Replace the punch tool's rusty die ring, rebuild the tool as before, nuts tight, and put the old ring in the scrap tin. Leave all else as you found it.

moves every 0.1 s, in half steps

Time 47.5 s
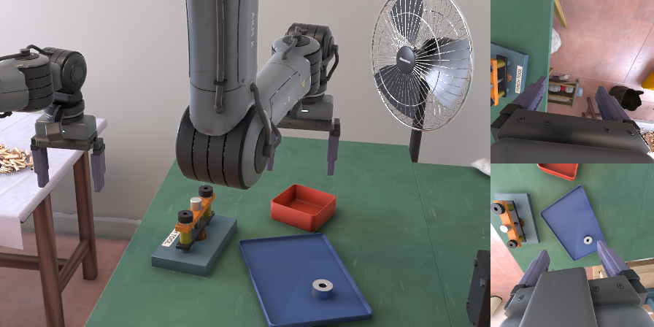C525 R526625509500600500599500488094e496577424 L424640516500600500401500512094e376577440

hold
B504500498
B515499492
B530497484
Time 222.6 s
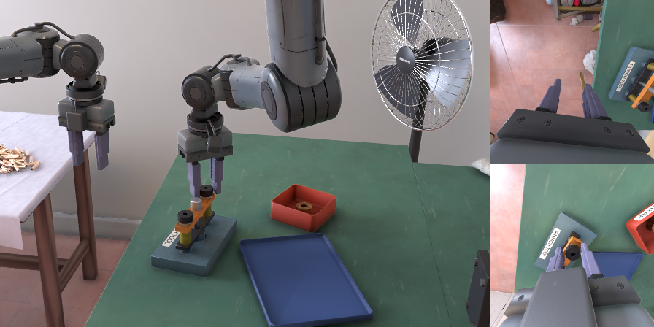C525 R483654540500600500586500552034e521574467 L427641542500600500596500471042e378575478

R498500501500392500500
R500500500500392500500
R500500500498390501500
R500500500498392501500
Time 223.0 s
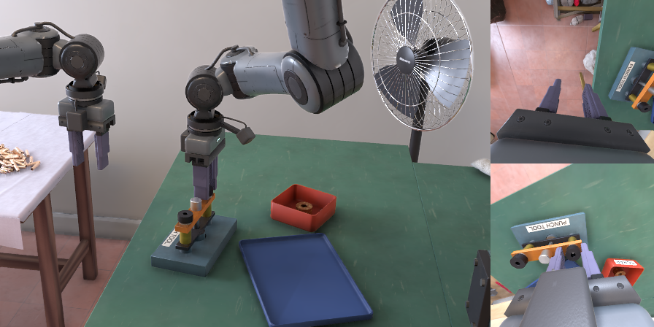C525 R483654540500600500519500598034e530570478 L427641542500600500596500471042e378575478

R500500500500392500500
R500500500500390500500
R500500500500390500500
R501500502500392500500
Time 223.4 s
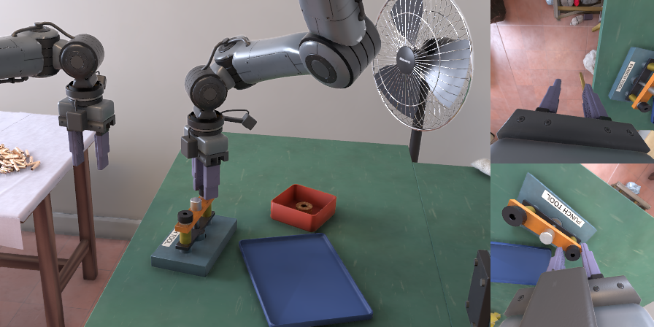C525 R483654540500600500439500580034e536564489 L427641542500600500596500471042e378575478

R500500500500392500500
R500500500500392500500
R500498500500390500500
R500498500500390500500
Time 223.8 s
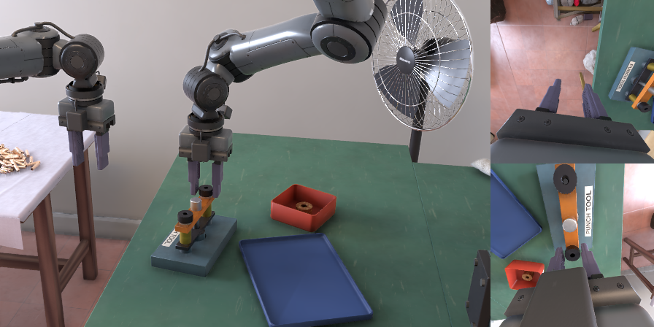C525 R483654540500600500400500509034e540557498 L427641542500600500596500471042e378575478

R498500501500400500500
R498500501500438500500
R500500500500478500500
hold
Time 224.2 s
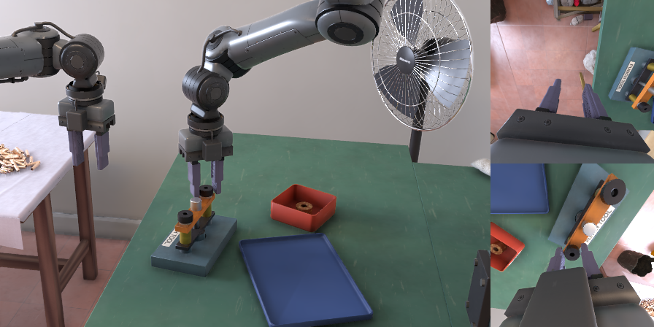C525 R483654540500600500408500461034e541553503 L427641542500600500596500471042e379575478

R500500500498500501482
hold
hold
hold
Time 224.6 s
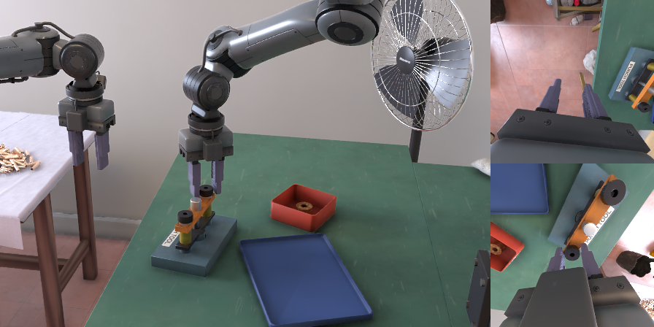C525 R483654540500600500408499460032e541553503 L427641542500600500596500471042e379575478

hold
hold
hold
hold
R499500498500548500500
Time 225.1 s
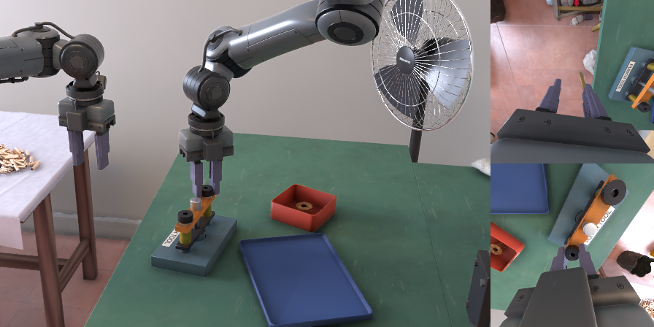C525 R484654540500600500406500465026e541553503 L427641542500600500596500471042e379575478

R499500498500594500500
R499500498500608500500
R499500498500610500500
R499500498500610500500
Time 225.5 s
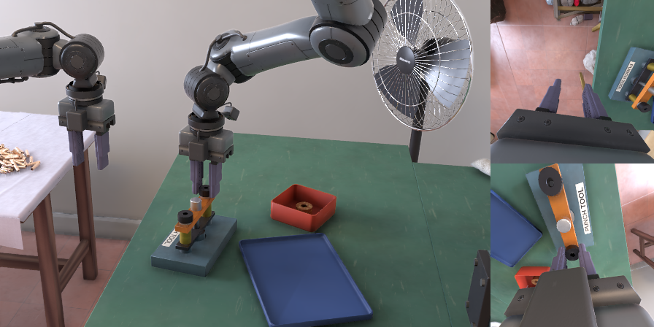C525 R484654540500600500411500545026e539559495 L427641542500600500596500471042e379575478

R499500498500610500500e479534456
R499500498500610500500
R499500498500610500500
R499500498500610500500
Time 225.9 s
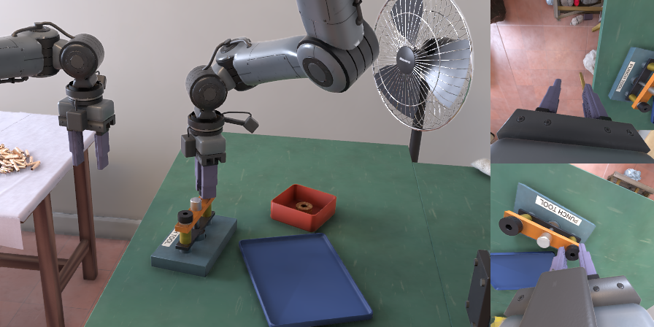C525 R483654540500600500473500596026e535566486 L427641542500600500596500471042e379575478

R499500498500610500500
R499500498500610500500
R499500498500610500500
R499500498500612500500
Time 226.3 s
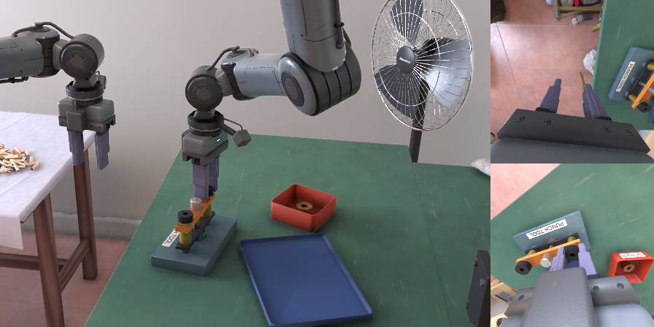C525 R483654540500600500554500584026e528571476 L427641542500600500596500471042e379575478

R499500498500610500500
R499500498500610500500
R499500498500610500500
R499500498500612500500
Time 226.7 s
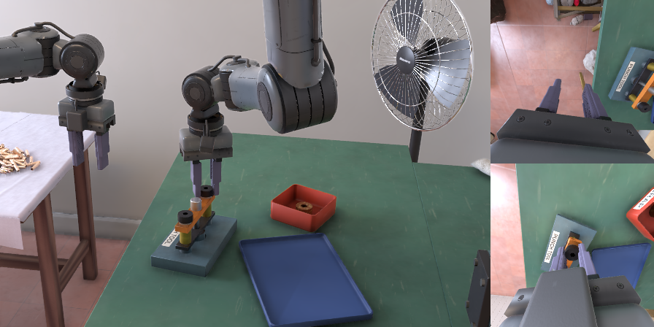C525 R484654540500600500599500517026e519575465 L427641542500600500596500471042e379575478

R499500498500612500500
R499500498501610502500
R499500498501610502500
R499500498500610500500
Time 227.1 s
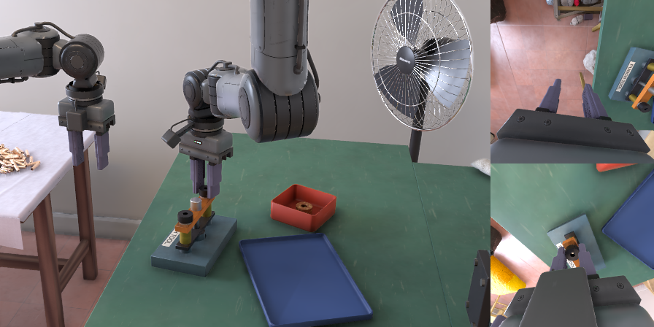C525 R484654540500600500578500438026e513576458 L427641542500600500596500471042e379575478

R499500498500610500500
R499500498501612502500
R499500498500612500500
R499500498500610500500
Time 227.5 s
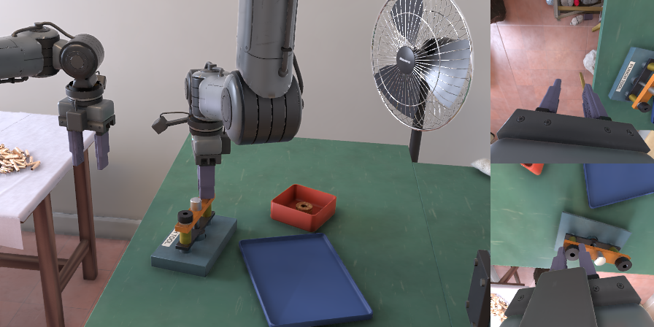C525 R484654540500600500506500400026e507577455 L427641542500600500596500471042e379575478

R499500498500610500500e478500497
R499500498500610500500
R499500498500610500500
R499500498500610500500
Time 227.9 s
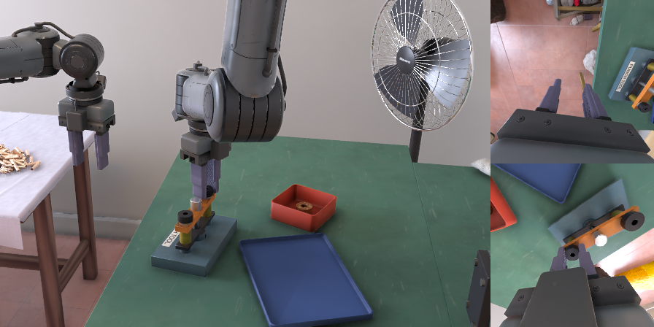C525 R484654540500600500430500429026e501576455 L427641542500600500596500471042e379575478

R499500498500610500500
R499500498500610500500e460494510
R499500498500602500510
R499500498500564500508
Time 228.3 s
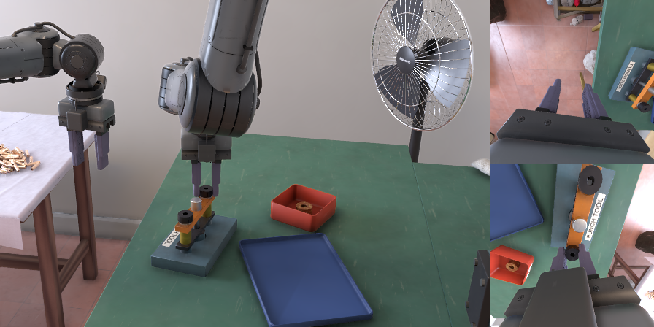C525 R484654540500600500400500497026e492575458 L427641542500600500596500471042e379575478

R499500498500522500500
hold
hold
hold
hold
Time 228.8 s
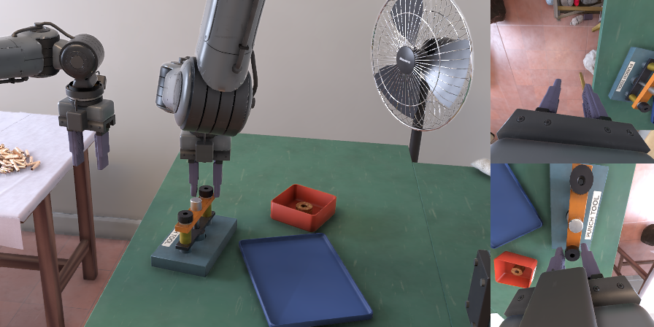C525 R483654540500600500400500501034e490575458 L427641542500600500596500471042e379575478

hold
R498500501500454500500
R498500501500408500500
R503500500500392500500
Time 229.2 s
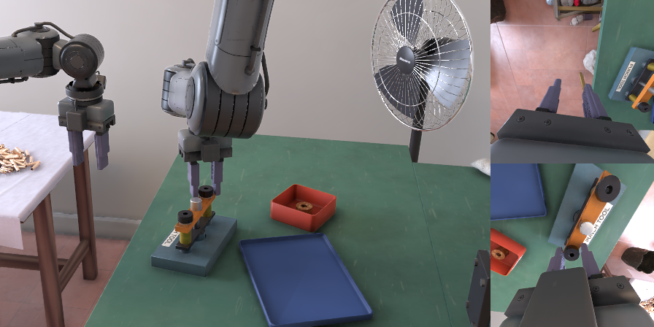C525 R483654540500600500409500458034e495576457 L427641542500600500596500471042e379575478

R501498502500390500500
R500500500501390502500e540504487
R500500500501392502500
R502500499500392500500
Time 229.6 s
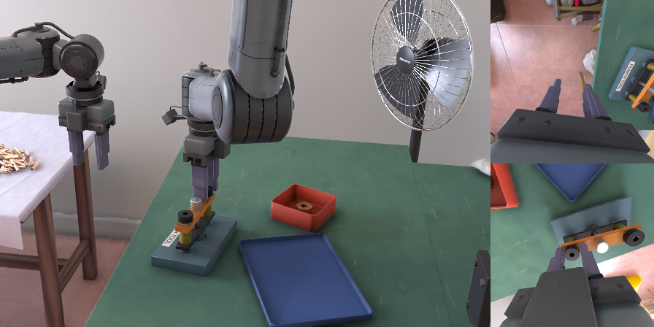C525 R483654540500600500471500404034e504577455 L427641542500600500596500471042e379575478

R498500501500392500500
R500500500500392503500
R500500500500390503500
R500500500500390500500
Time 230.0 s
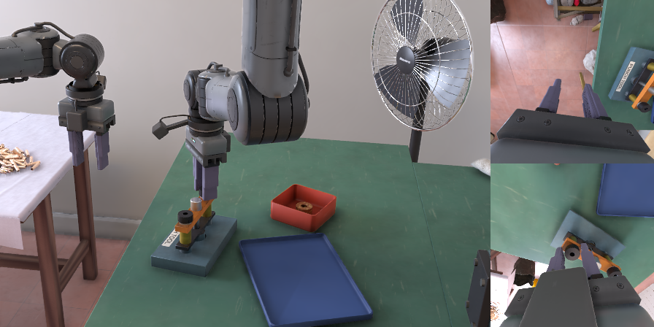C525 R483654540500600500552500415034e509577456 L427641542500600500596500471042e379575478

R500500500500392500500
R500498500500392500500
R500500500500392500500e528496527
R500500500498392501500
